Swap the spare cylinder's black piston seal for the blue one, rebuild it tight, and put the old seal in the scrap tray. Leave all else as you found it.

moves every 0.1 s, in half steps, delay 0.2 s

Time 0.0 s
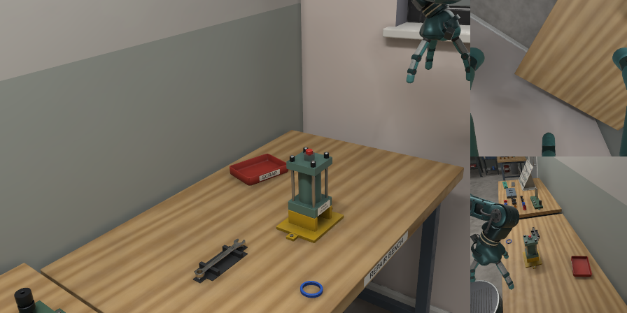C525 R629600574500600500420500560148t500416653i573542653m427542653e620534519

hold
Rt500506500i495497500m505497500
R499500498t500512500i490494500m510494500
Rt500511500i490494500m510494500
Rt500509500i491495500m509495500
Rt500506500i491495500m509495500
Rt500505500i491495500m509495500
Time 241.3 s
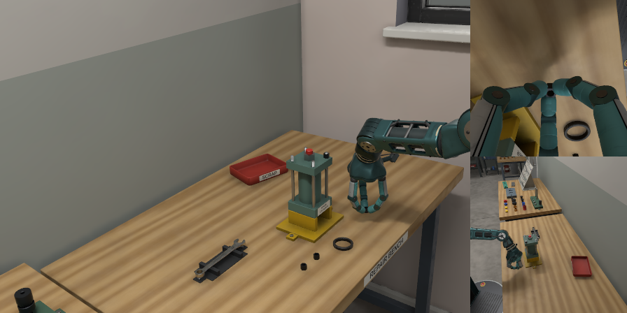C525 R575672534500600500492500400007t500490651i512507651m491505652e616598468

R474406495500528500500
R467408494499528498500
R458412491497530499500
R448416488498530501500
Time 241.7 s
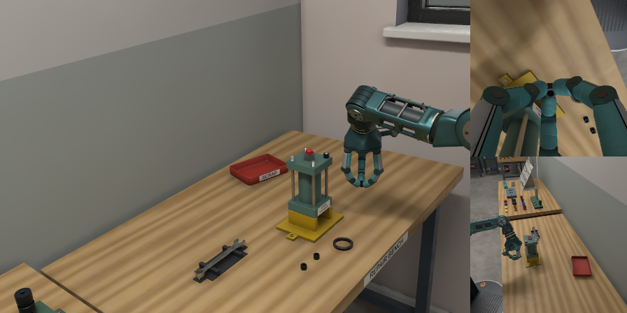C525 R570651532500600500471500404007t500490651i512507651m491505652e612597470

R439422487500528500500
R434430485499528498500
R426438482499530498500
R424450481497528499500
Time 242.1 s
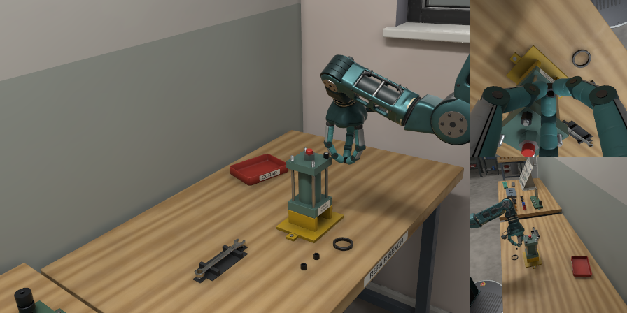C525 R557634530500600501451500413006t500490651i512507651m491505652e600594477

R426474482498522501500
R438500484500516500500
R464518491500512500500
R490524497498508501500
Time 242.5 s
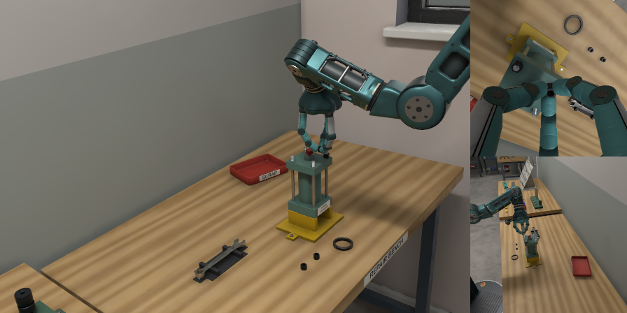C525 R541628526500600500436500423006t500490651i512507651m491505652e586587481

R500518500
hold
hold
hold
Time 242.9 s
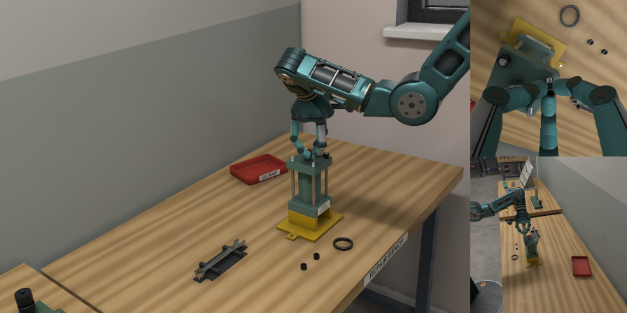C525 R540632526500600499433500425006t500490651i512507651m491505652e585586481

hold
R501500502
R501502502
R501506502
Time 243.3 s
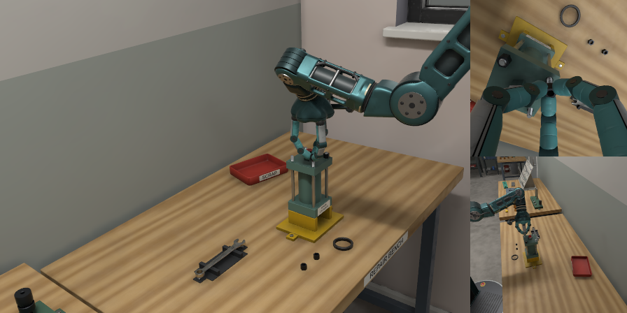C525 R540632526500600500434500425006t500490651i512507651m491505652e585586481

R500508500
R500510500
R500510500
R500510500
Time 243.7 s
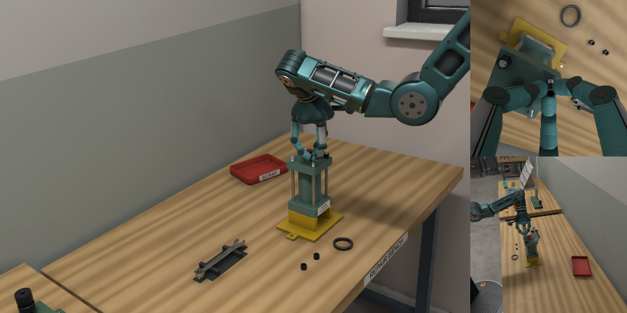C525 R540633526500600500434500425006t500490651i512507651m491505652e585586481

R502510499
R502510499
R500508500
hold
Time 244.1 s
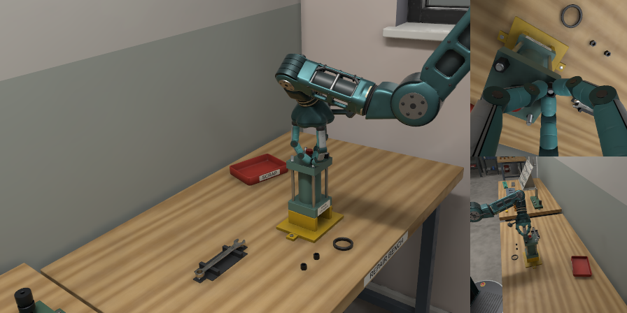C525 R540636526500600500434499425006t500490651i512507651m491505652e585586481

R500500500
hold
hold
hold
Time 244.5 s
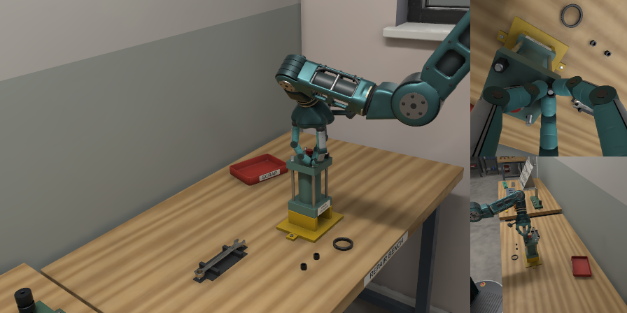C525 R540636526500600499434499425006t500490651i512507651m491505652e585586481

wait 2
R501500497t500510495i486492492m515492491
R500500496t500499500i499500500m501500500
R500502496502502499500i501500500m499500500
R502504495t500499500i501501500m499501500
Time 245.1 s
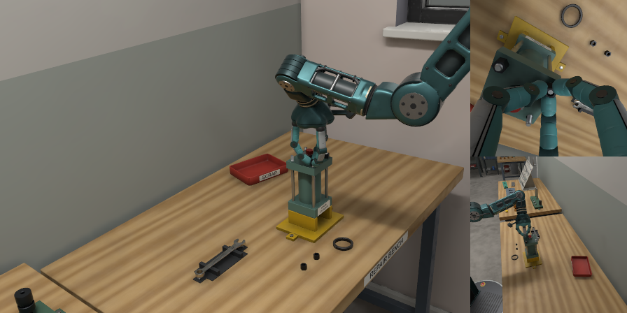C525 R540636526500600500434499425007t500490651i512507652m491505652e585586481

R508504482t500499499i502501499m499501499
R512500471t500498499i503502500m499501499
R515500490i502501500m500500498
R514498518t500500499i499500500
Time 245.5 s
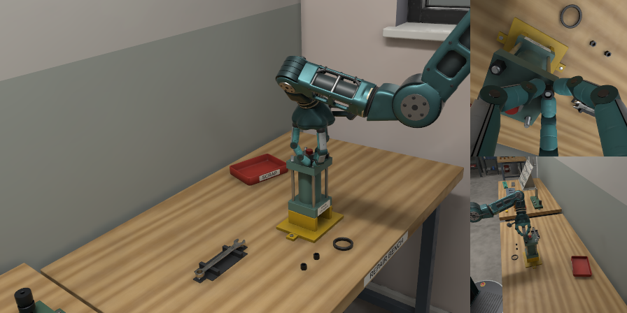C525 R541636524500600501433500426016t500484653i514508651m486508654e587588478

R509500535
R504500543m504498498
R489500528m507496497
R475498508m506496497
